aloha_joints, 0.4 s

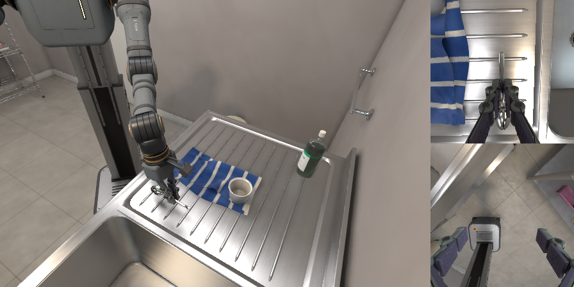R joints 56 0 60 0 -116 0, 642 -217 200, 0 0 -100, 0 -100 0, 106. L joints 43 -1 55 -10 -88 45, 660 243 47, 17 16 -97, 71 -71 0, 6. Torso joints 829. Camera 1059 226 601, -71 24 -67, 28 96 5
[0.743, -0.018, 0.964, -0.174, -1.537, 0.787, 0.05, 0.983, 0.000, 1.043, 0.000, -2.024, 0.000, 1.00, 0.829]

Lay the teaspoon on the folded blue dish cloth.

[0.518, 0.150, 1.377, -0.031, -1.735, 0.795, 0.00, 0.983, 0.000, 1.043, -0.001, -2.024, 0.000, 1.00, 0.829]
